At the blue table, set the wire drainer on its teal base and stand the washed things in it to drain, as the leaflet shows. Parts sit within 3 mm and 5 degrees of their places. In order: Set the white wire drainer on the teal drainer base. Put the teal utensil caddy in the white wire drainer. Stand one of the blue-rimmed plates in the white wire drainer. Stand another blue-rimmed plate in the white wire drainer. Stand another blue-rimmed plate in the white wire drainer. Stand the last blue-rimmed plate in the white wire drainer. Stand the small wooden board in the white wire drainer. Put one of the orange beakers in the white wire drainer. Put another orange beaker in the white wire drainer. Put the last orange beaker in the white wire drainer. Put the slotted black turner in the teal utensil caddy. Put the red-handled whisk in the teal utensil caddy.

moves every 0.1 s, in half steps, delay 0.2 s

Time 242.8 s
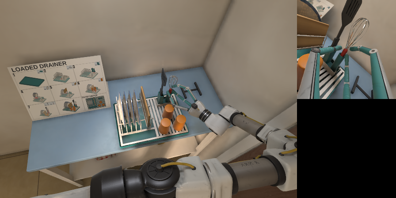C558 R540696385432510573573500568030t500476699i517511699m483511698e609621275

hold
hold
Rm498500500
Rm498499501
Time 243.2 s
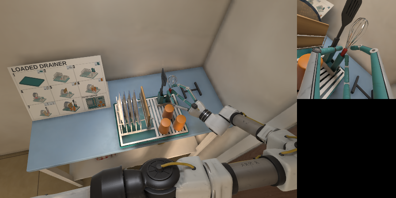C558 R540696385432510573573500568030t500478699i519511700m482511699e609621275

hold
hold
hold
R497496499
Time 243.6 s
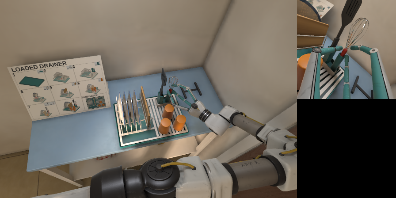C558 R540696385432510573573500568031t500478699i519511700m482511700e609621275

Rm498499500
hold
R504494491499500498500
R515486478495500496500m498500500
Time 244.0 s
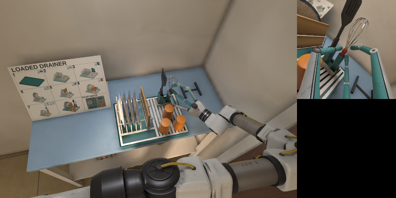C558 R540696385432510573573500568031t500478699i519511700m481511699e609621275

R535472459492502493500e504464444
R553454438487500489500m500501500
R561436428484500483500t500494500i505503500m496503500
R558424430482500483500t500488500i510506500m491506500e479382427
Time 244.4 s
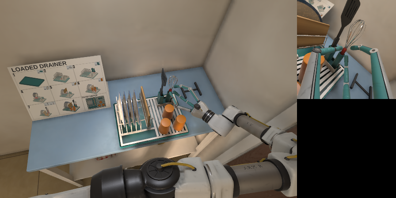C558 R545693380433515573573500568032t500478699i519511700m480511700e609616267

R546410446482500483500t500487500i512507500m489507500e465356455
R527394465482500483500e448336487
R512390484484498483500e438340511
R498400496486498487500t500499500e437364518
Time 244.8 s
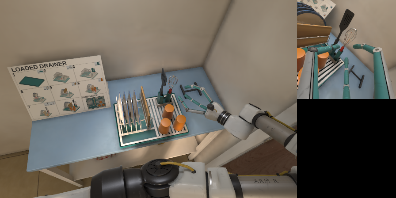C558 R555680370436529571574500567058t500465699i531518700m469518700e604593256

R492426502491498491500
R493458504
hold
hold
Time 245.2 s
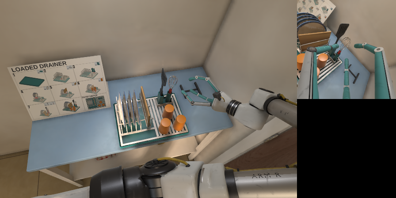C558 R554667369438538568573499568060t500464699i532518700m468518700e595574258

R499496498500500500500
hold
hold
hold
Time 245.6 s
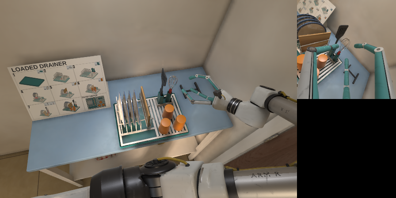C558 R555667369437538568573499568060t500464699i532518700m468518700e594573258

R499498498
hold
hold
hold
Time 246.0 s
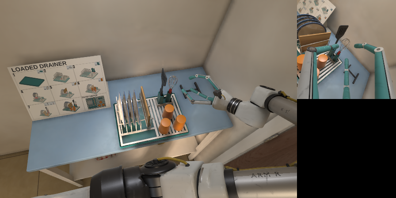C558 R555667369437538568573499568060t500464699i532518700m468518700e594573258

hold
hold
hold
hold
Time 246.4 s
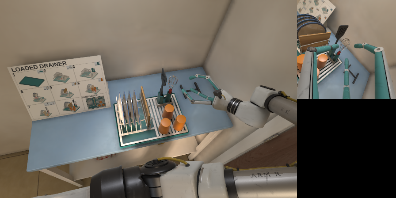C558 R555667369437538568573499568060t500464699i532518700m468518700e594573258

done
